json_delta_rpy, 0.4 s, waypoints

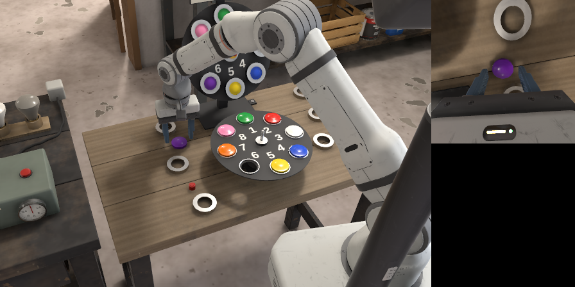R 546 368 33, 0 0 -100, -10 99 0, 58. Camera -356 446 847, 72 -15 -68, -18 -98 2

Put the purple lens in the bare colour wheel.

{"arm": {"position": {"x": 1.2, "y": -1.0, "z": -15.8}}}
